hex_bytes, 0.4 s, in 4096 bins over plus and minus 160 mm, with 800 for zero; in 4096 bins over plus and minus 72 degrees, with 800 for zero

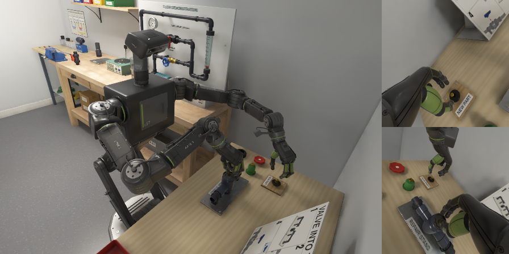R 190 591 661, 1 100 0, 96 -1 -27, 10, tips 15 39 122, 24 64 125, 6 64 126, -10 40 66, -21 39 59. L 410 628 708, 0 100 0, -48 0 88, 40, tips 15 -20 124, 24 -75 126, 6 -74 125, -10 -40 66, -21 -39 59. Base. Camera 713, 3 51 86, 100 -5 0

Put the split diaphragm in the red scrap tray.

7F27F5795800800800C2C8068717F18008008008008008008008008008008008008047FF7FF80080080095C800800800800800800800800800800800800800800800800800800
